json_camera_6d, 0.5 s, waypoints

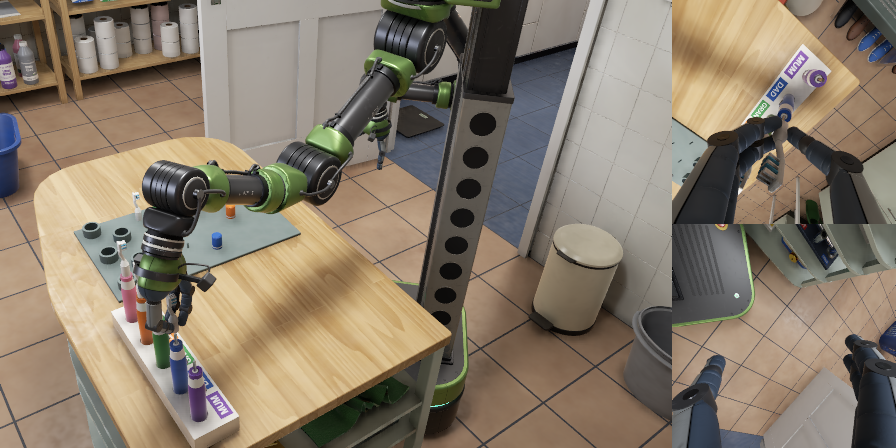R 73 -215 2069, -42 70 57, -90 -41 -16, 126, tips 0 -75 146, 12 74 147, -12 74 147. L -267 158 1071, -3 75 66, -33 62 -71, 4, tips 0 10 145, 12 -11 147, -12 -11 146. Base. Camera 1806, 6 -80 -59
{"right": {"position": [0.073, -0.215, 2.069], "rotation": [-0.119, 0.582, -0.804, -0.899, -0.407, -0.162], "gripper": 0.126, "thumb": [0.000, -0.075, 0.146], "index": [0.012, 0.074, 0.147], "middle": [-0.012, 0.074, 0.147]}, "left": {"position": [-0.267, 0.158, 1.071], "rotation": [0.942, 0.245, -0.231, -0.335, 0.616, -0.713], "gripper": 0.004, "thumb": [0.000, 0.010, 0.145], "index": [0.012, -0.011, 0.147], "middle": [-0.012, -0.011, 0.146]}, "base": [0.000, 0.000, 0.000]}

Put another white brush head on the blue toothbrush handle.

{"right": {"position": [0.073, -0.215, 2.069], "rotation": [-0.118, 0.583, -0.804, -0.895, -0.413, -0.167], "gripper": 0.126, "thumb": [0.000, -0.075, 0.146], "index": [0.012, 0.074, 0.147], "middle": [-0.012, 0.074, 0.147]}, "left": {"position": [-0.266, 0.162, 1.074], "rotation": [0.943, 0.243, -0.229, -0.332, 0.614, -0.716], "gripper": 0.000, "thumb": [0.000, -0.001, 0.140], "index": [0.012, 0.000, 0.141], "middle": [-0.012, -0.002, 0.142]}, "base": [0.000, 0.000, 0.000]}
